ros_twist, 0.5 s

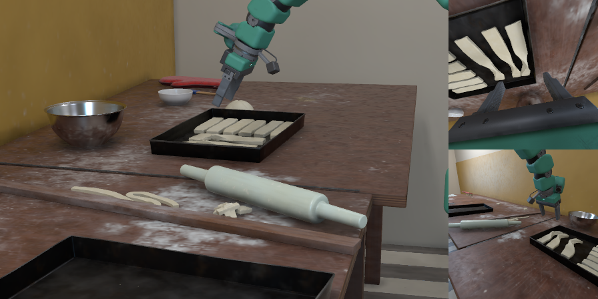R 679 350 150, 35 28 -89, -63 78 0, 80. Camera -888 1278 474, 83 -49 -24, -51 -86 -1

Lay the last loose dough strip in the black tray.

twist: {linear: {x: -0.003, y: -0.003, z: 0.007}, angular: {x: 0.00, y: 0.01, z: 0.00}}
gripper: {position: 0.080}
